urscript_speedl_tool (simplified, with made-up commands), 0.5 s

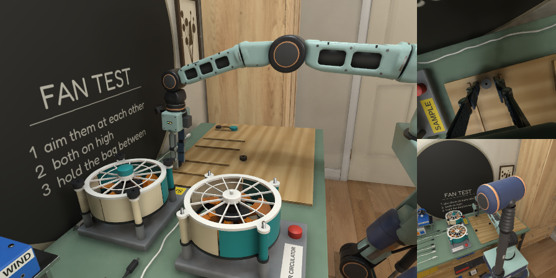R -133 406 877, -7 100 3, 36 0 93, 41. Base. Camera 442, -2 36 93, 100 6 0

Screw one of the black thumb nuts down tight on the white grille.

speedl(in_tool([0.000, 0.000, 0.000, 0.00, 0.00, 0.00]), a=5)
rq_move(253)
set_base([0.000, 0.000, 0.000])
